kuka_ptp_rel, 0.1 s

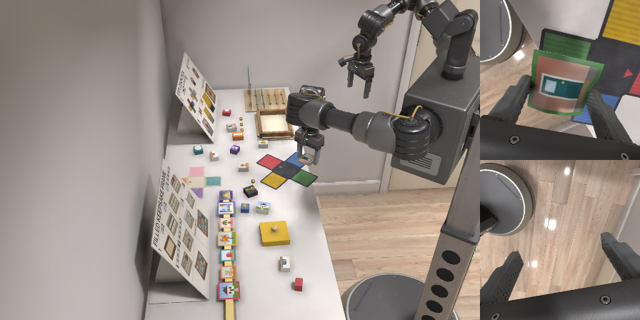R joints 121 39 -116 126 -71 15 113, 437 -265 312, 0 1 -100, 88 -48 0, 95. L joints 83 -3 -107 74 -72 -2 74, 509 -4 98, 0 0 -100, 100 -8 0, 68. Torso joints 827. Base. Camera -224 1466 1321, 47 -64 -60, -82 -58 -2

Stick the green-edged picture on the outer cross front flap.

R: PTP_REL {A1 0.10, A2 0.39, A3 -0.02, A4 0.34, A5 -0.01, A6 -0.10, A7 -0.04}
L: PTP_REL {A1 0.02, A2 -0.08, A3 0.03, A4 0.21, A5 -0.12, A6 -0.14, A7 0.28}
L: GRIP(67.6)
SET_base({forward 0.0, left 0.0, turn_left 0.08})
